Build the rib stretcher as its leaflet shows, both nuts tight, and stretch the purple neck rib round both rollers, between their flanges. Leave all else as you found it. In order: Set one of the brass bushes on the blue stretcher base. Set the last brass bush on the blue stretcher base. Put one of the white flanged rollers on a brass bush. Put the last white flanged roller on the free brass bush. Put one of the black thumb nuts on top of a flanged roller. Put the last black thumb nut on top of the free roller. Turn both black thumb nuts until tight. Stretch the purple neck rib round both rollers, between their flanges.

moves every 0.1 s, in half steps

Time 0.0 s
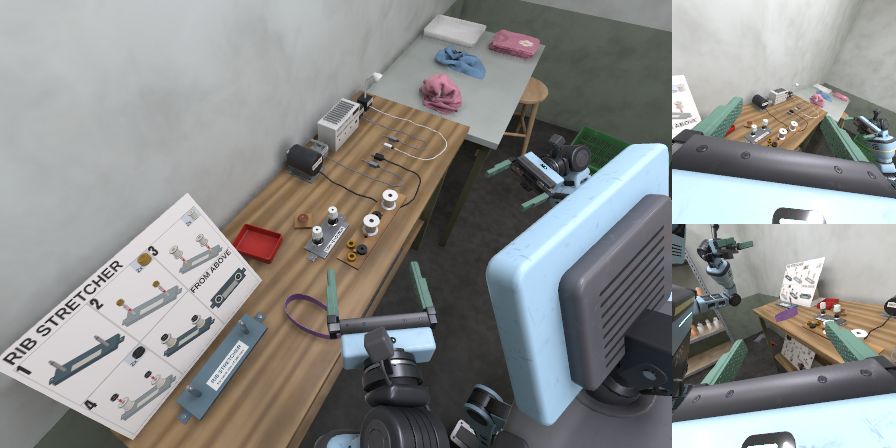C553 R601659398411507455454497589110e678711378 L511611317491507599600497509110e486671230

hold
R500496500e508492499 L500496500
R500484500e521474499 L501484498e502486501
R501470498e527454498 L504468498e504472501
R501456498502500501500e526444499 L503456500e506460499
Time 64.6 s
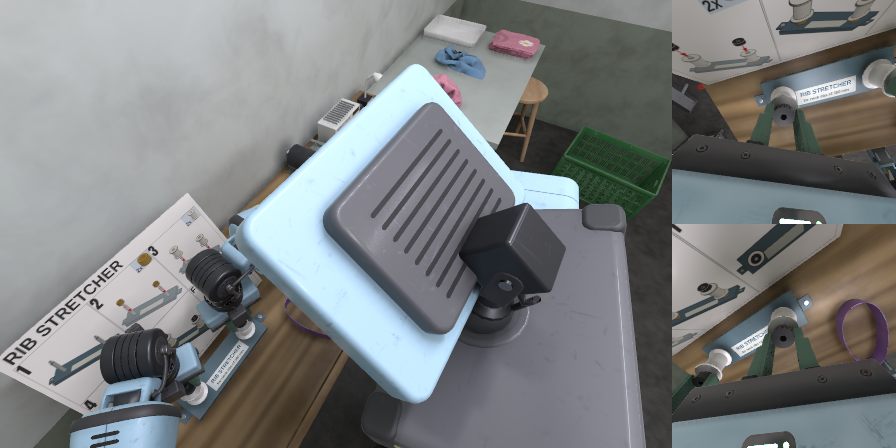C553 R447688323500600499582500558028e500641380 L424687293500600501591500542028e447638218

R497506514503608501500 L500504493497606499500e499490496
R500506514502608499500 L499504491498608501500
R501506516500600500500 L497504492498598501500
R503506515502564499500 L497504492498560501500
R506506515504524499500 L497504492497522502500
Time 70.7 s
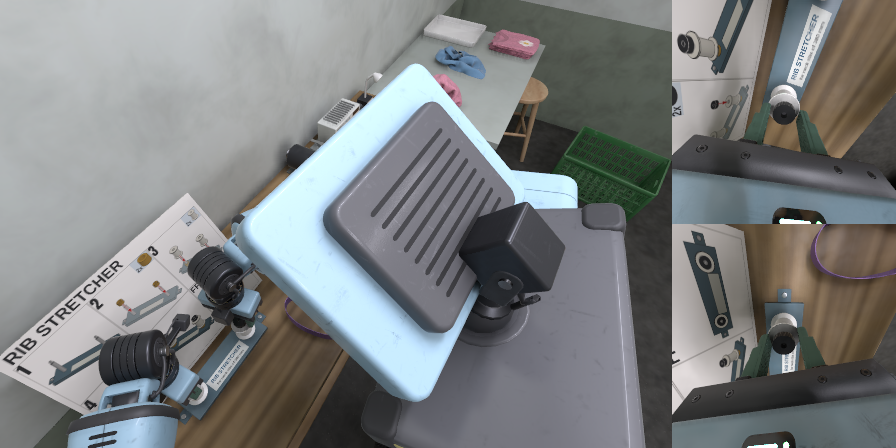C553 R447689325500600500596500473037e501644380 L424687292500600501590500457037e447637218

R497500499502492499500 L500502500498492501500
R497500499500454500500 L500500500498456501500
R500500500500416500500 L500500500500416500500
R500500500500398500500 L500500500500398500500e501498497
R500500500502396499500 L500500500500396500500
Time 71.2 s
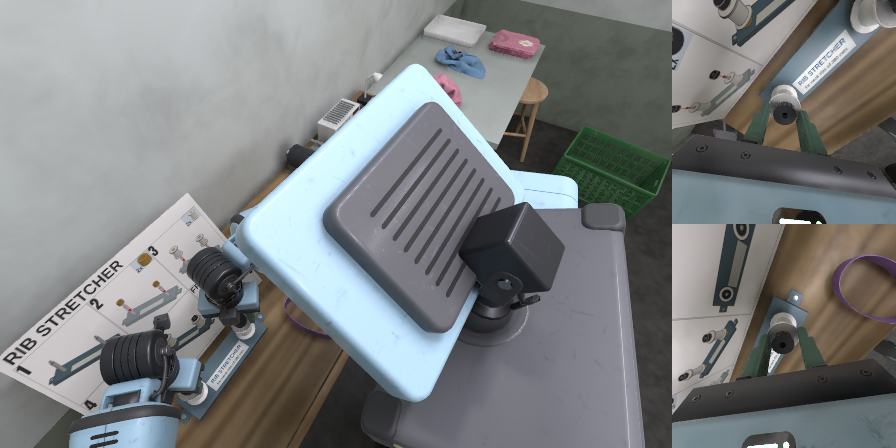C553 R447689325500600500597500526037e500642381 L424687292500600500600500508037e447637218

R500498500502394499500 L498498501500394500500
R500498500500394500500 L500500500500394500500
R500500500500394500500 L500500500500394500500
R500500500500396500500 L500500500500394500500
R500500500500396500500 L500500500500394500500
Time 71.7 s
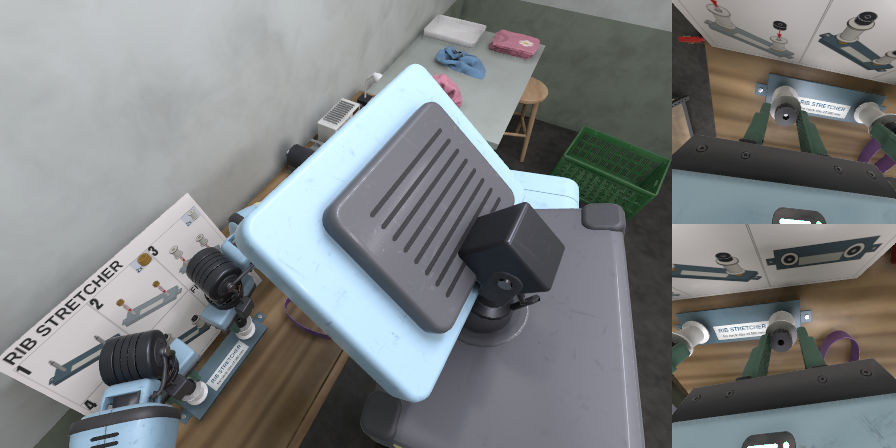C553 R447689325500600500530500596037e500639381 L424687292500600501545499589037e447639218

R500500500500394500500 L501500502499394498500
R500500500502394499500 L501500502499396498500e499500503
R500500500502396499500 L500502500500396500500
R500500500500394500500 L499500498500394500500
R500498500500394500500 L500500500500394500500
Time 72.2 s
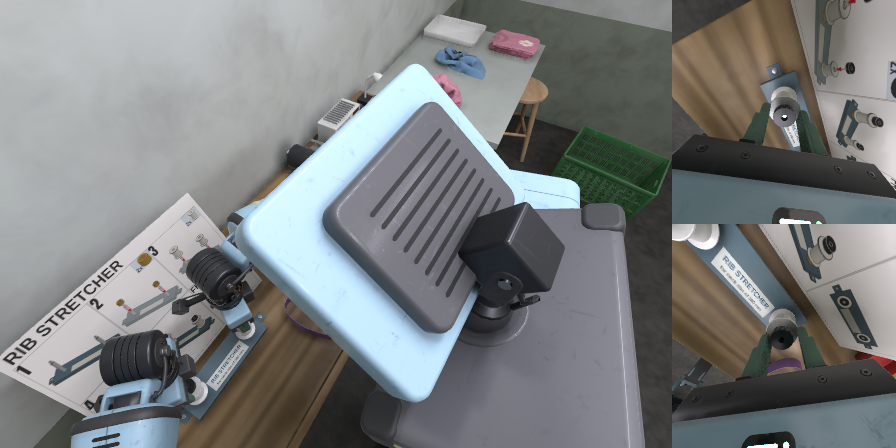C553 R447689325500600500435500576037e500637382 L424687292500600501449499586037e447640218

R498498501500394500500 L501500502500394500500
R500500500500402500500 L500500500499402498500
R500502500500440500500 L500500500499440498500
hold
hold
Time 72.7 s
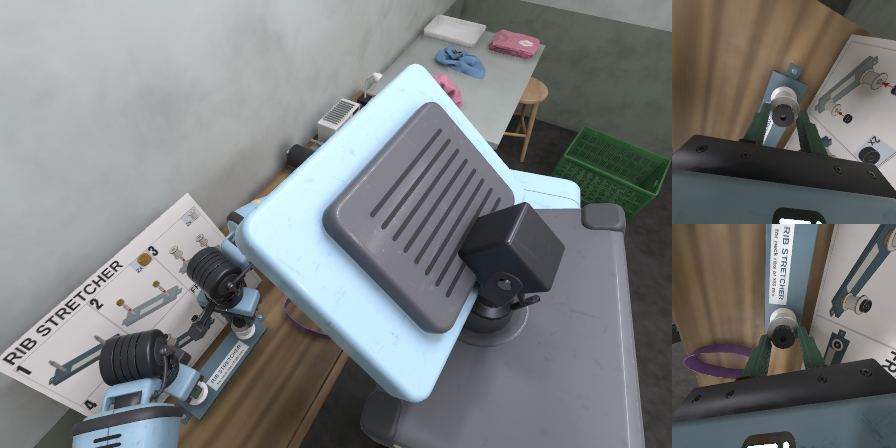C553 R446689325500600500402500519037e500636382 L424687292500600501406500535037e447642218

R500498500500500500462 L500500500500500500462
hold
R500500500
hold
R500500500500508500500 L500500500500508500500
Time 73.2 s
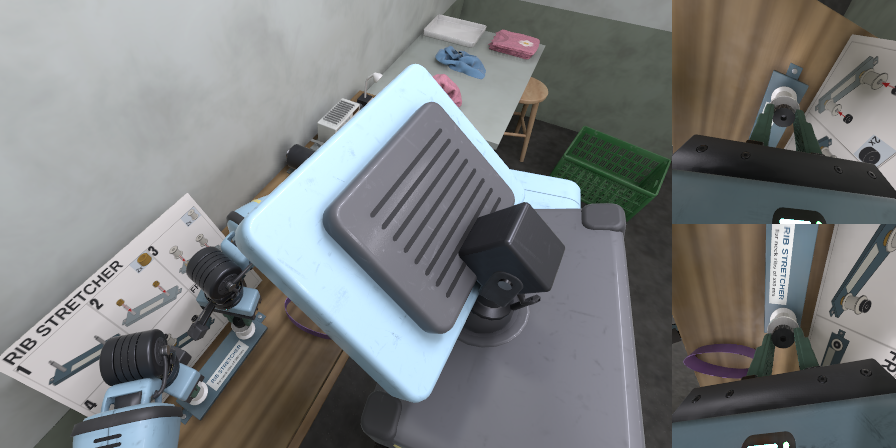C553 R446689325500600500402500518028e500636382 L424687292500600501406500535028e447642218

R500500500500544500500 L500500500500544500500
R500500500500584500500 L500500500500584500500e499490496
R500500500500602500500 L500500500500602500500
R498500501498606501500 L500500500500606500500
R497500502498608501500 L502500499501606502500
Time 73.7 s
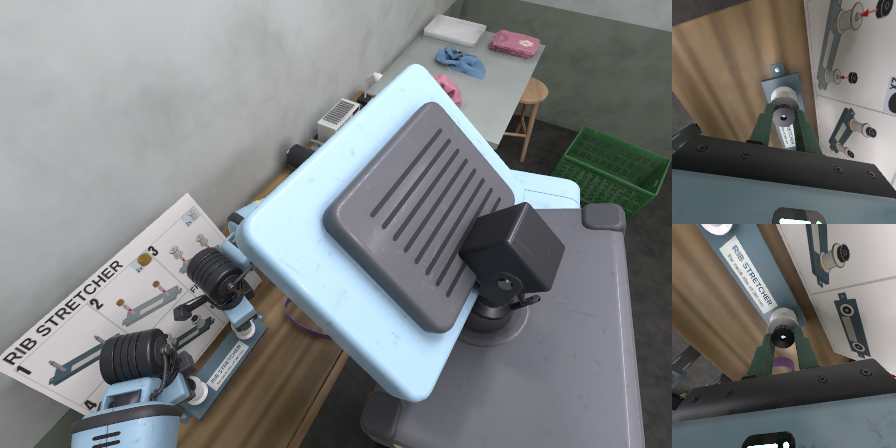C553 R447689325500600500439500579028e500637382 L424687292500600500454500589028e447640219

R495500503500608500500 L502500499501606502500
R495500503499608503500 L501500497500606500500
R495500506499608503500 L502500496500606500500
R494500509501608502500 L502500496500606500500e500488493
R494500509501606502500 L501500494500604500500
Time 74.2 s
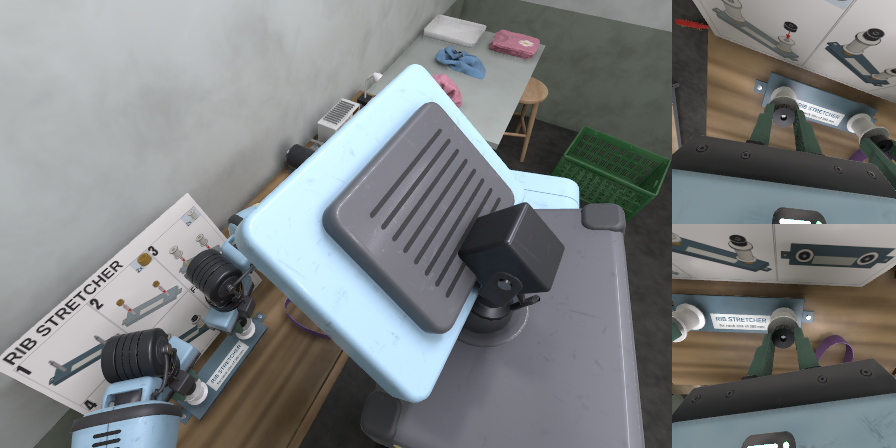C553 R447689324501600500534500594028e500639381 L424687292499600501551500586028e447638218

R495500511501608502500 L501500494500606500500
R496500512501610502500 L501500494499606498500
R497500514501610502500 L500498493499606498500
R497502514503608501500 L500498493499606498500
R500500514503608501500 L499498491498604501500
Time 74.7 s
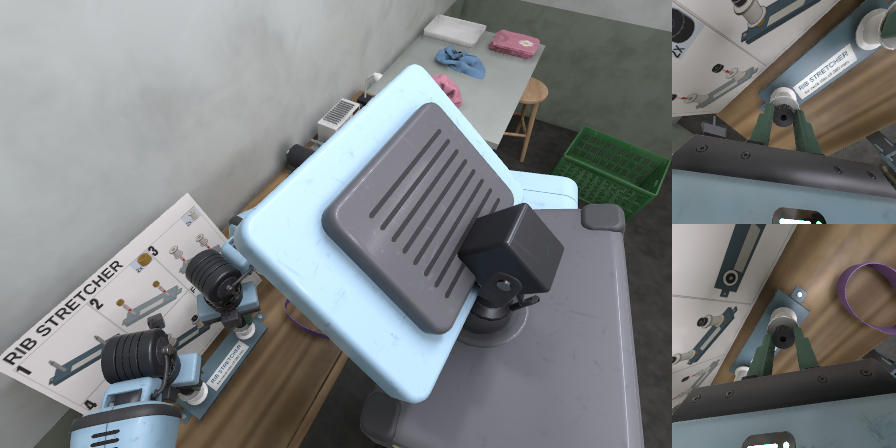C553 R446689323500600499598500521028e500642380 L424687293500600501600500502028e447637218

R501500516503600501500 L497498492498596501500
R503500515503564498500 L497498492497562499500
hold
hold
hold
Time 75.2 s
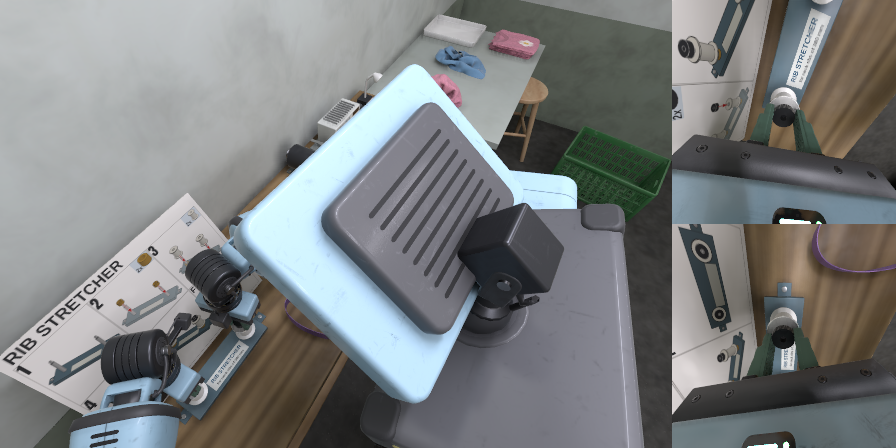C553 R446689323499600499597500474028e500644380 L425687293500600502590500456028e447637218

R506500515504502499510 L497498492498498501510
hold
R502500503
hold
R499500498502476499500 L500502500499476498500e498492504
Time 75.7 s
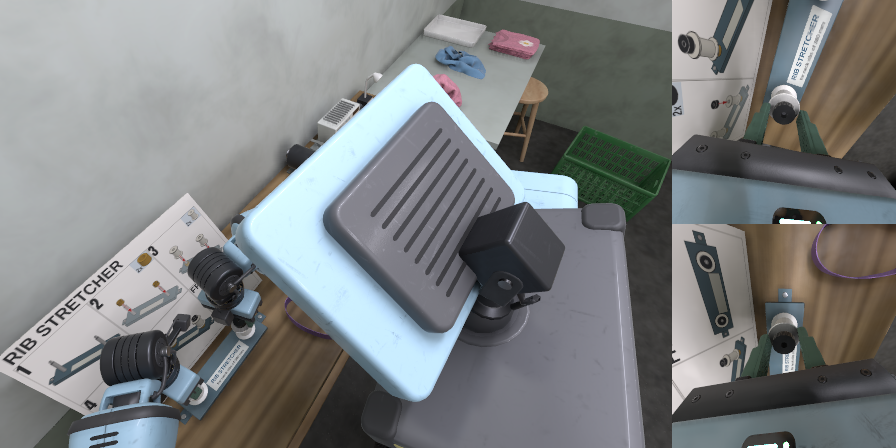C553 R447689325499600500596501473038e500644380 L424687292500600501590501457038e447637217

R500500500502432499500 L500500500499434498500
R500500500500404500500 L500498500500404500500
R500500500499396498500 L500500500500396500500
R500498500502394499500 L500502500500394500500
R498498501502394499500 L500500500499394498500
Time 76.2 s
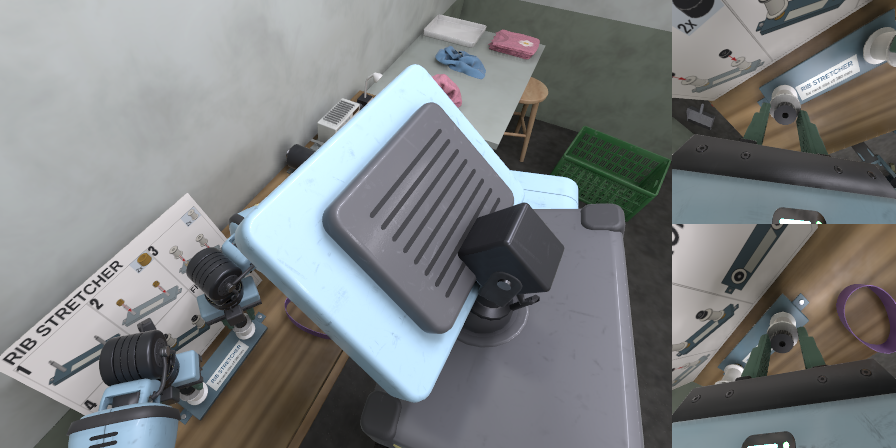C553 R446689325500600501584500554038e500641381 L424687292500600501592500538038e447637217

R500500500500396500500 L500500500499396498500
R500500500500396500500 L498500501498394501500
R500500500500396500500 L500500500498394501500
R500500500500394500500 L500500500500394500500
R501500502502394499500 L500500500500396500500e500500500
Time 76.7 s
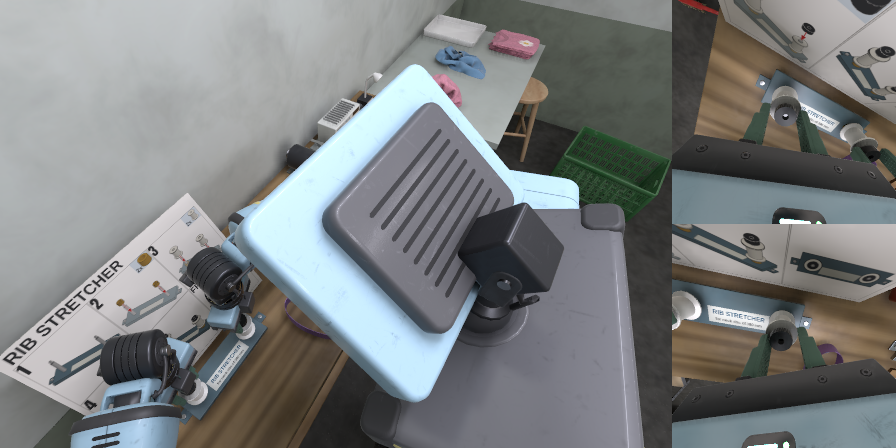C553 R447689325500600500499500600038e500638382 L424687292500600500516500599038e447639218

R500500500502396499500 L500500500500396500500
R499500498500396500500 L500500500500396500500
R500498500500394500500 L500500500500394500500
R499498503502394499500 L500500500500394500500
R498500501502394499500 L501500502499394498500
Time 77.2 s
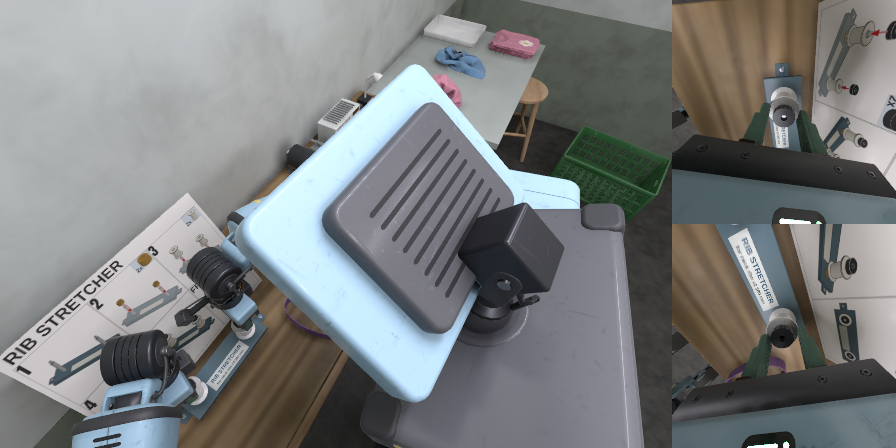C553 R447689325500600501415500553038e500636382 L424687292499600501426499567038e447641218

R499500498500418500500 L501500502499418498500
R500500500500460500500 L500500500500460500500
hold
hold
R500500500500502500462 L500500500500502500462
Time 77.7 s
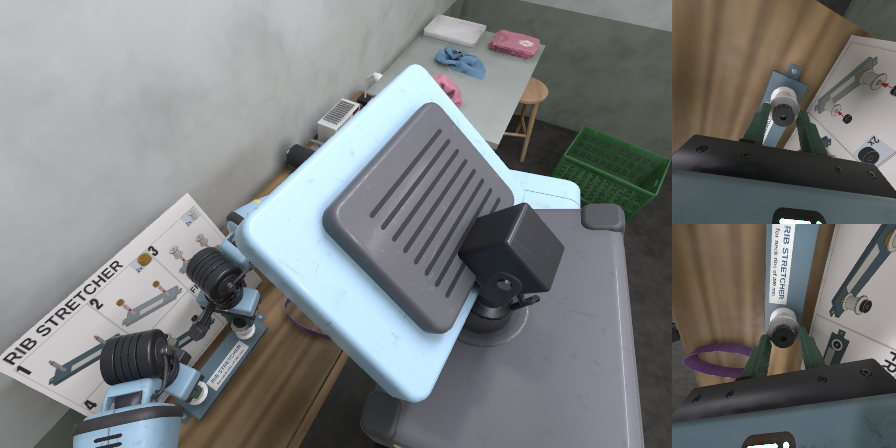C553 R446689325500600501402500518038e500635382 L424687292500600500406500535038e447642218

hold
hold
hold
R500500500498524501500 L500500500500524500500
R500500500498566501500 L500500500500566500500e499488498
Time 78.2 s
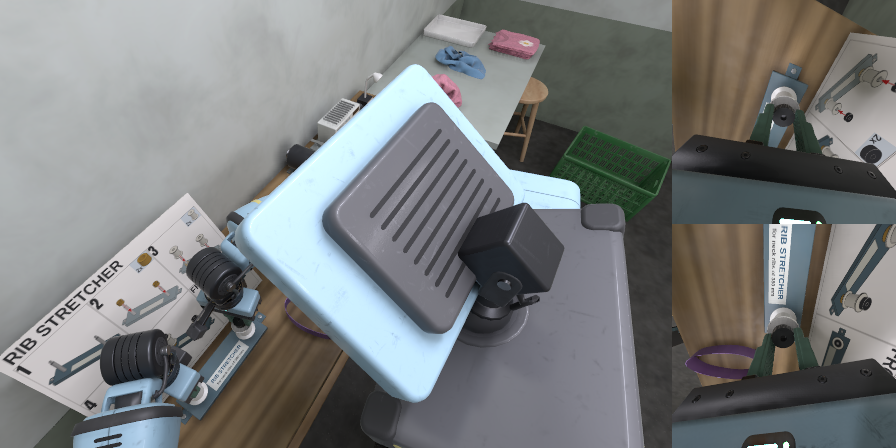C553 R447689325500600500403500526027e500636382 L424687292500600500409500542028e447642218

R500500500500596500500 L500500500500596500500
R497500499498604501500 L500500500500604500500
R497500499499606503500 L502500499500606500500
R497500502499606503500 L502500499500606500500
R495500503499606503500 L502500499500606500500
